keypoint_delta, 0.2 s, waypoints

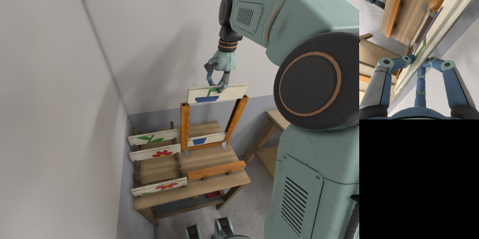R 159 306 479, 1 100 0, -21 0 98, 8, tips 0 -17 145, 5 9 141, -5 9 142. Base. Head -12 46. Camera 739, 0 72 70, 100 0 0

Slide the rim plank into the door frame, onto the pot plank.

R503506501505500475495500525t500535475i471477467m531477466 B500500500 E499500
